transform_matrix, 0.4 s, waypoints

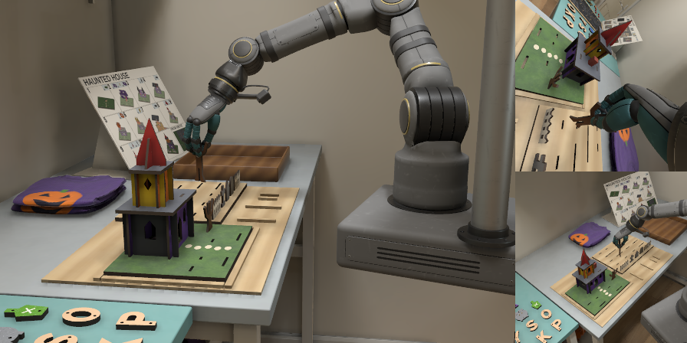R 512 53 152, 18 -5 -98, 35 94 2, 0, tips 13 33 105, 18 46 105, 4 46 105. Base. Camera -150 1154 415, 42 -87 -23, -90 -43 -1
matrix: -0.918 0.352 0.184 0.512 0.349 0.936 -0.047 0.053 -0.189 0.021 -0.982 0.152; gripper: 0.000; thumb: 0.013 0.033 0.105; index: 0.018 0.046 0.105; middle: 0.004 0.046 0.105
base: 0.000 0.000 0.000

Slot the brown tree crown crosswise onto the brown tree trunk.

matrix: -0.972 -0.108 0.208 0.462 -0.104 0.994 0.034 0.115 -0.211 0.011 -0.977 0.171; thumb: 0.013 0.039 0.103; index: 0.017 0.043 0.104; middle: 0.004 0.045 0.104
